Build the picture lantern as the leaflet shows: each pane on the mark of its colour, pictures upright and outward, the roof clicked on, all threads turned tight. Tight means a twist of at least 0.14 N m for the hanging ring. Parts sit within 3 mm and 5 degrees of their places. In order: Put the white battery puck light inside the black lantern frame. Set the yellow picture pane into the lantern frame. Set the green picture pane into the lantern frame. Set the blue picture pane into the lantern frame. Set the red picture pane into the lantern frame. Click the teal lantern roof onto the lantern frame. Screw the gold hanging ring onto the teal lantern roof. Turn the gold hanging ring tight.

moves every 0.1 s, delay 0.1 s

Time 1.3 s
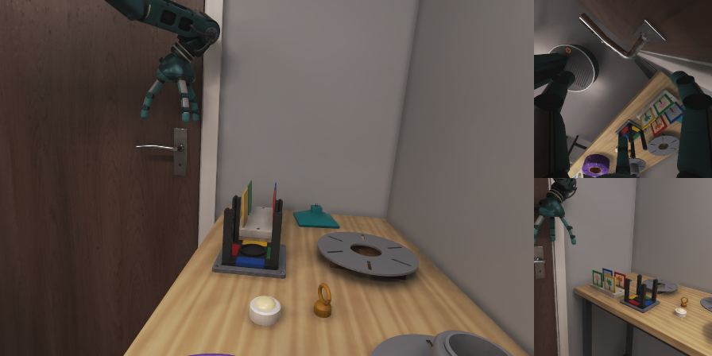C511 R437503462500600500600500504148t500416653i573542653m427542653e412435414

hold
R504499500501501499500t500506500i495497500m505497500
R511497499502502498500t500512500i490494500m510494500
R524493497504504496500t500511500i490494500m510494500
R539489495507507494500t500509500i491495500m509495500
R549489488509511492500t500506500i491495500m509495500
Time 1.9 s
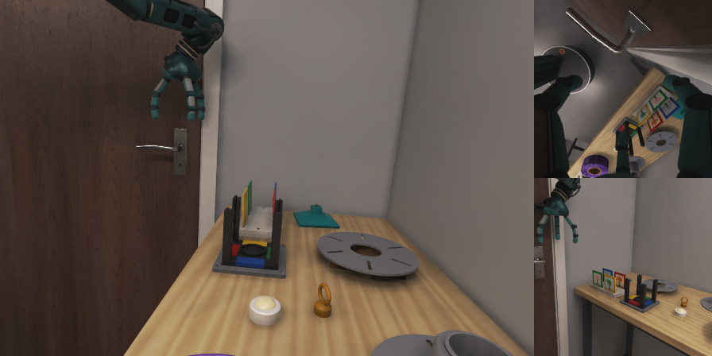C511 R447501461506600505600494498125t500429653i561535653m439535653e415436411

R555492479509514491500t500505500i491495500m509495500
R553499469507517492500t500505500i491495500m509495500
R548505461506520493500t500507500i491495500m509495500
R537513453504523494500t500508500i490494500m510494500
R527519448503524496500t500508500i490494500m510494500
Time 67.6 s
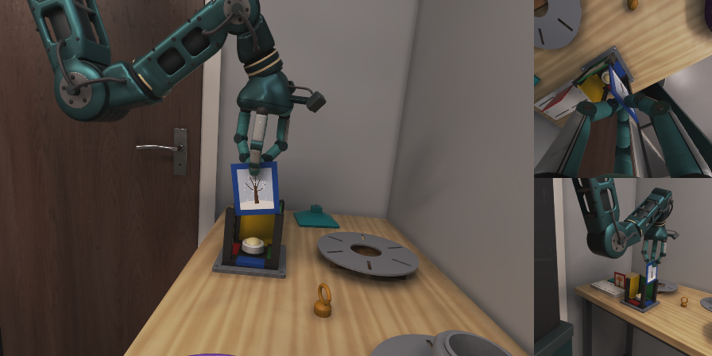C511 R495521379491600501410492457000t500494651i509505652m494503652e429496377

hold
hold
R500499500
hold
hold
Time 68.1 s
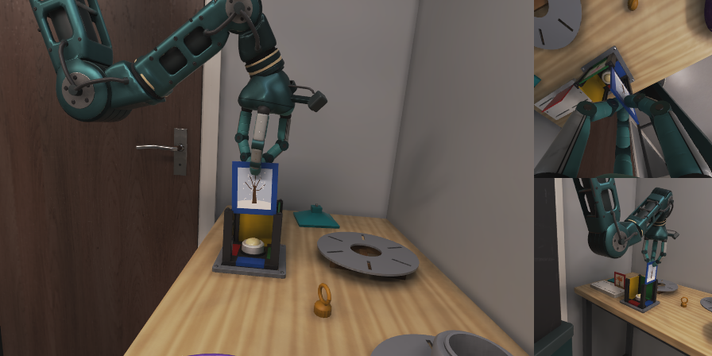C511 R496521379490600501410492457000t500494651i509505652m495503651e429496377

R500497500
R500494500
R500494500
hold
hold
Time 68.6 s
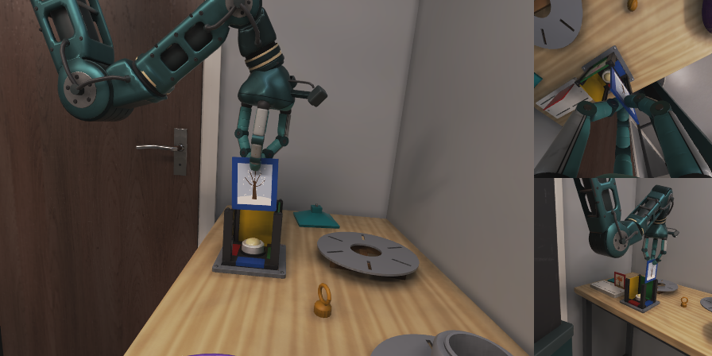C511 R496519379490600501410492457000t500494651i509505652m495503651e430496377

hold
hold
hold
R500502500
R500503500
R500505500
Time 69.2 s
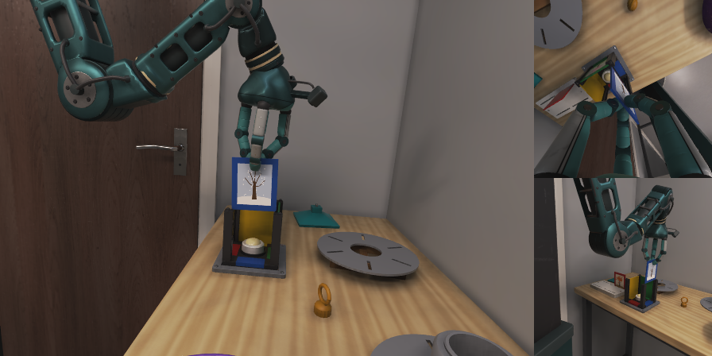C511 R496520379490600501410492457000t500494651i509505652m495503651e430496377

R500505500
R500506500
R500506500
R500505500
hold
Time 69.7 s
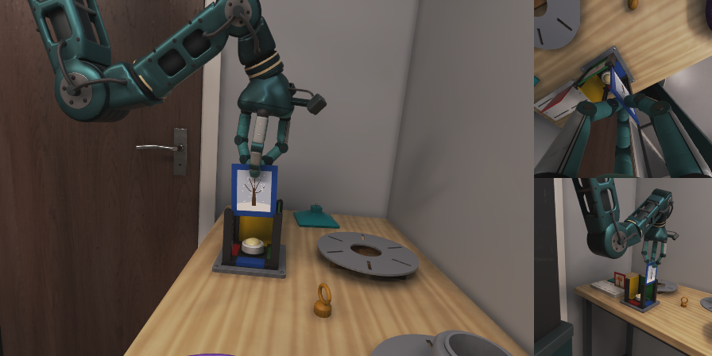C511 R496522379490600501410492457000t500494651i509505652m495503651e429496377

hold
hold
R500504503497500501500
R500509505495500502500
R501516505495500502500
R501522503497500501500
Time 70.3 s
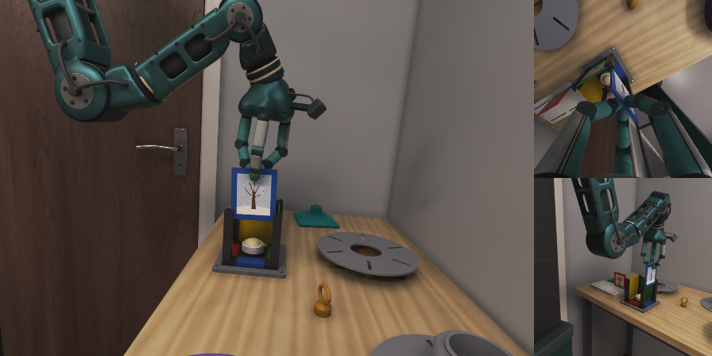C511 R496525379489599498410489457000t500494651i509505652m495503651e428496378

R500529501
R499533500
R499531500
R499527500
R500519500
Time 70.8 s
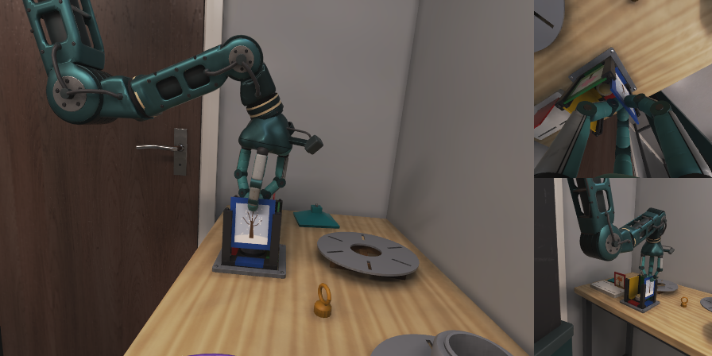C511 R496540380487599495411487457000t500494651i509505652m495503651e423497379

R500512500
hold
hold
hold
hold
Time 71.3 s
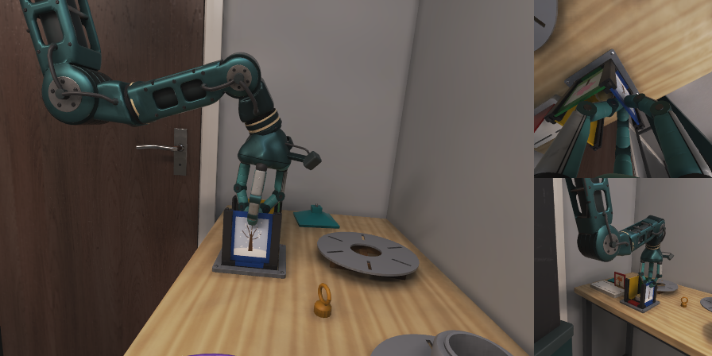C511 R496544380488599495410487457000t500494651i509505652m495503651e423498379

hold
hold
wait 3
Rt500516490i475486482m522487483
R499501501t500506495i486492490m511494491
Rt500494500i500500498m496502499
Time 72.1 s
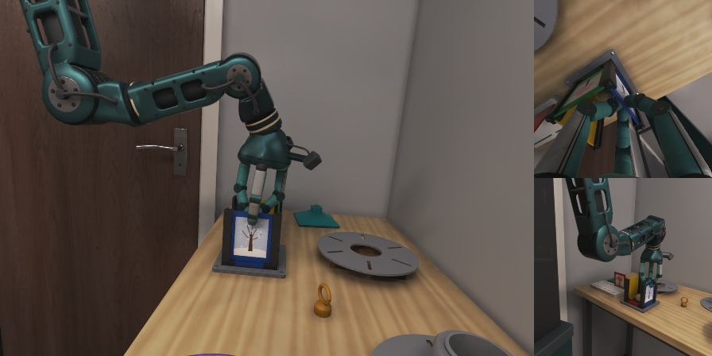C511 R496544380488599495410487457000t500494651i509505652m495503651e423498379

Rt500489501i506504500m490506501
Ri507504501m489506502
R500500500t500493501i506504501m490506502
Ri502501501m497502501
R500498500
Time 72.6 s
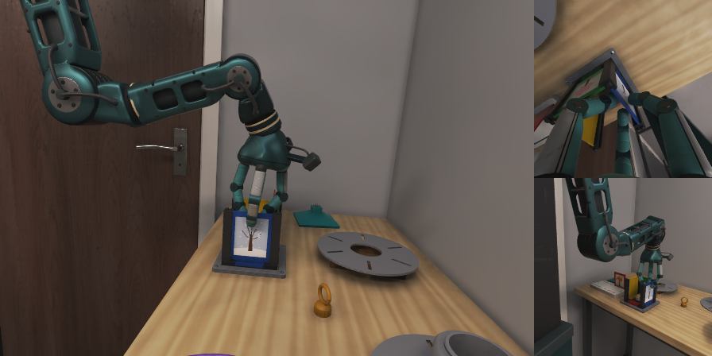C511 R496545380488599495411487457020t500483652i516509653m484509652e422498379

R500493500
R500487500
R501479501
R501474505500499500500
R504479518501496500500
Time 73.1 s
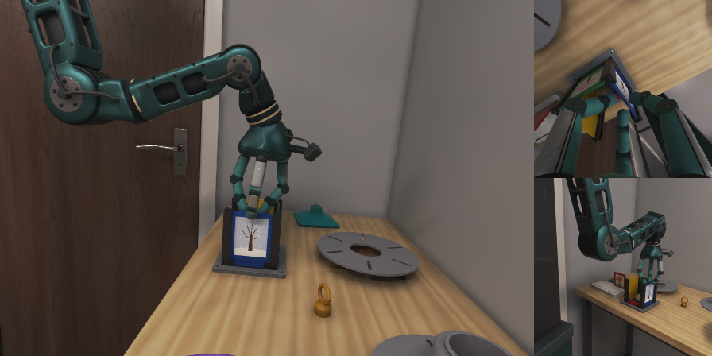C511 R496540380488599495410487457021t500481652i516509653m484509653e424497379

R507487533501492499500
R510494547502487498500
R512498555503483497500
R512500559504480496500
R512501559504478496500
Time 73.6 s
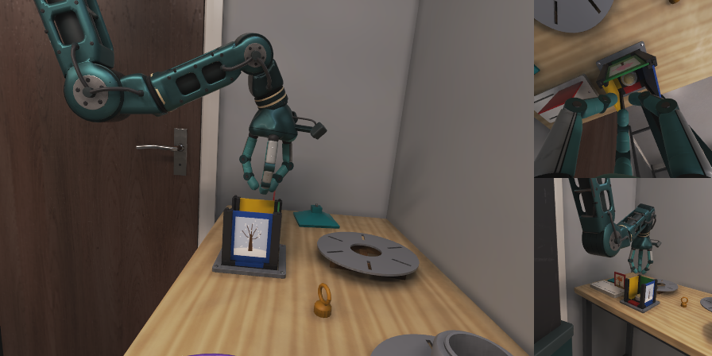C511 R501533398491600496419491442021t500481652i516509653m484509653e430496383

R512504557504480496500
R511507553503483496500
R508512541503488497500
R506515527502493498500
R503514513501497499500
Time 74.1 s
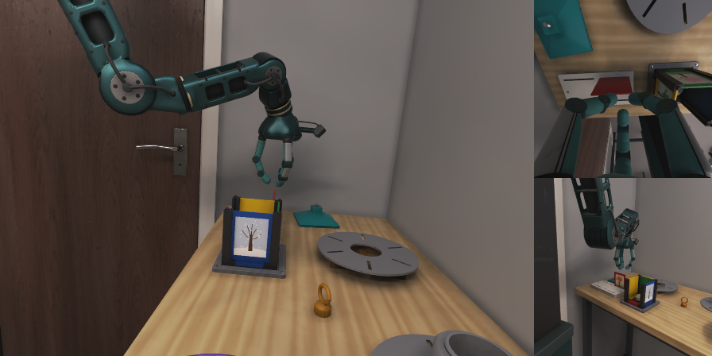C511 R508536426499600499442498419021t500481652i516509653m484509653e437492392

R501511503
R500506499
hold
hold
R499506500
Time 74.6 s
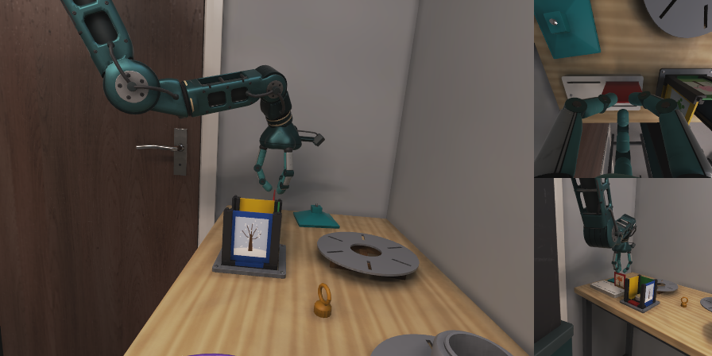C511 R509541429500600499444499417021t500481652i516509653m484509653e437492393

R499513500501499500500t500502501i496498500m503498500
R499516500t500504501i495497500m505497500
R499514499t500505500i494497499
R500509499t500506499i494497499m505497499
Rt500506500i495497500m505497500
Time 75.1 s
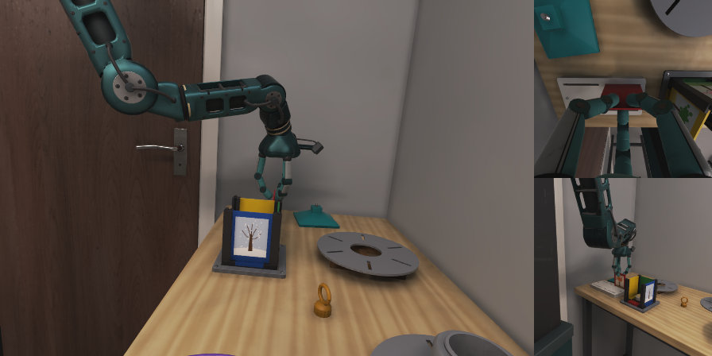C511 R508547429500600500445500417011t500486653i511506653m488507653e437492392

Rt500505500i495497500m505497500
Rt500505500i500500499m500500499
Rt500506500m500500499
Rt500508495i489493493m512493493
Rt500514491i479488487m523487486
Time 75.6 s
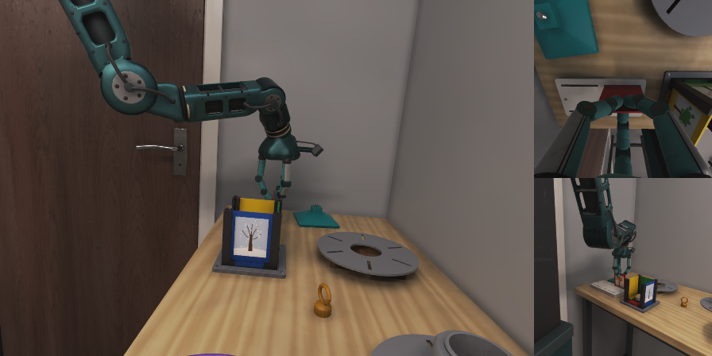C511 R508547429500600500445500417005t500492653i509505652m488507653e437492392

Rt500519486i473484480m530483478
hold
Rm528484479
R499499501
R500492501
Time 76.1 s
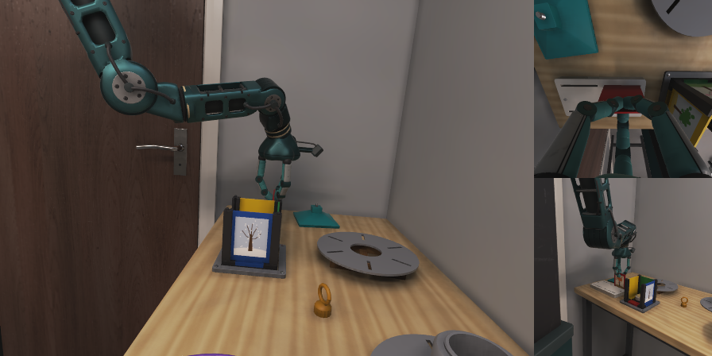C511 R508547429500600500445500417000t500494651i506503651m491505653e437492392

R500482500
R499466498
R497452495
R494443487
R489443477
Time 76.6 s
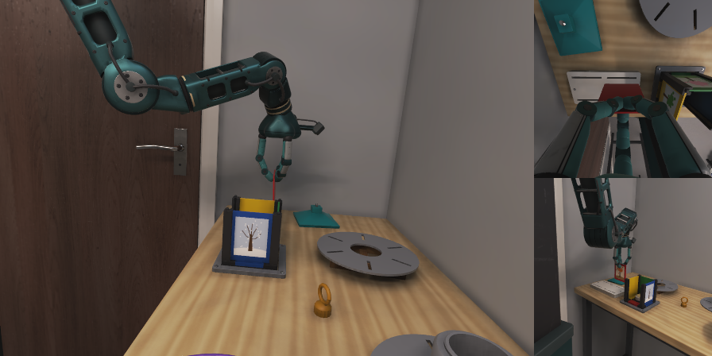C511 R507531428500600501445501417000t500494651i506503651m491505653e437492392

R481454464500501500500
R475469452
R471485443
R470495442499500501500
R472503447
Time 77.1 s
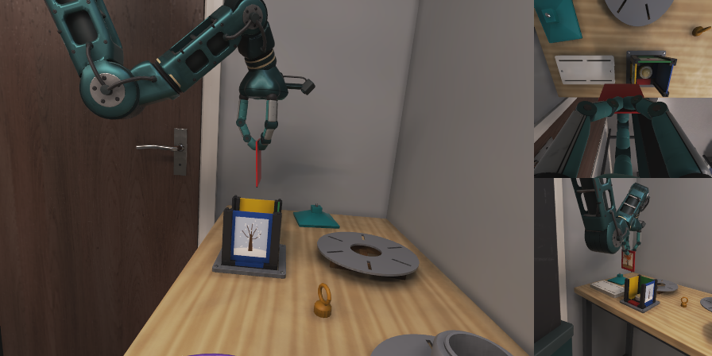C511 R493514403501600501444501417000t500494651i506503651m491505653e430496383

R477507456
R486510473
R494511488
R499510497
R500507500
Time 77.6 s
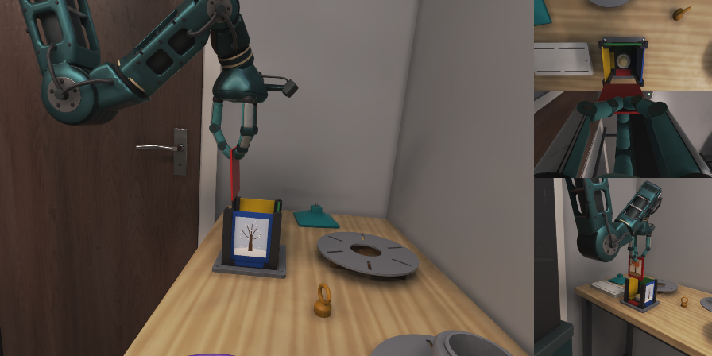C511 R486518391500600500444501417000t500494651i506503651m491505653e422498379

R500503500
R500501500
hold
hold
R499501499
R497502498
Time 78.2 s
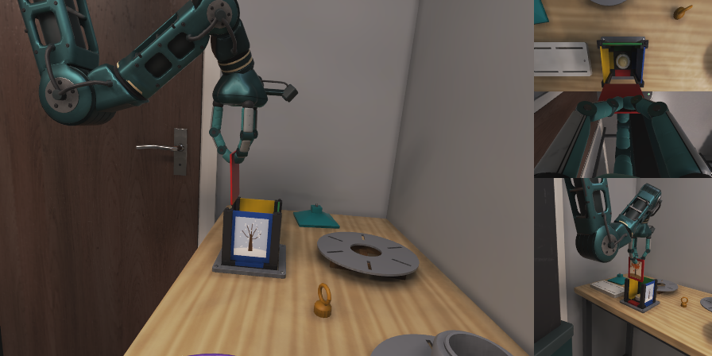C511 R486519391500600500444500417000t500494651i506503651m491505653e421498379

R496502498
R497504499
R499505499
R500506499
R500506500
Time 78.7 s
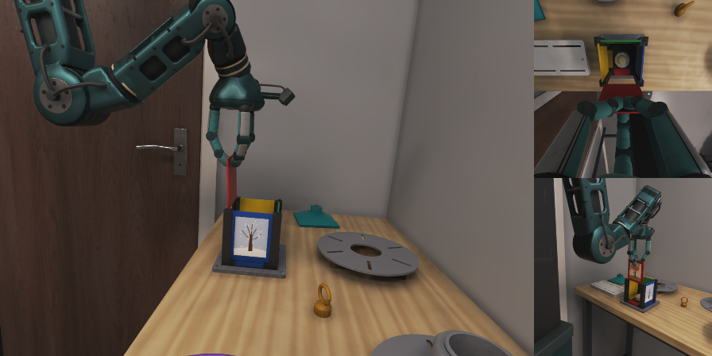C511 R485521390500600500444500417000t500494651i506503651m491505653e419498379

R500505500
R500503500
hold
hold
R502504501499500502500
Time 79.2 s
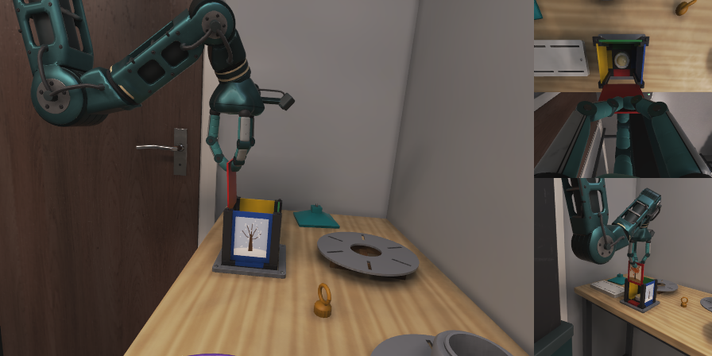C511 R485523390500600500444500417000t500494651i506503651m491505653e418499379

R504509502498500504500
R504516502499500504500
R503522501500500503500
R501529500
R500533500
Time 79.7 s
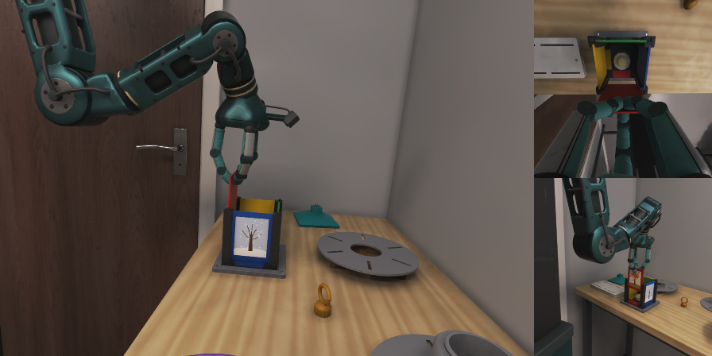C511 R487531390494600499444496417000t500494651i506503651m491505653e419498379

R499532500
R499527500
R500518500
R500511500
hold
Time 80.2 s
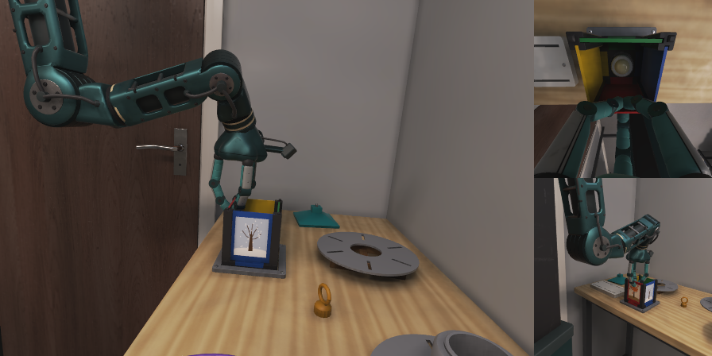C511 R487544390495600499444496417000t500494651i505503651m491505653e415499380

hold
Rt500518488i476486481
R500500500t500511492i483490487m520488486
Rt500498498i498499497m506497495
Rt500490501i509505501m495503500
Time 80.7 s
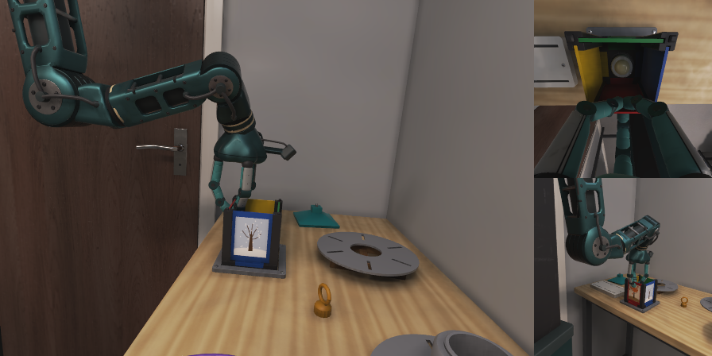C511 R486544390495600499444496417000t500493651i506503651m491505653e415499380

Rt500490502i511506502m493504500
Rt500490502i511506502m493504500
Rt500496501i506503501m496502500
R500499500t500499500i501501500m499500500
R500492500
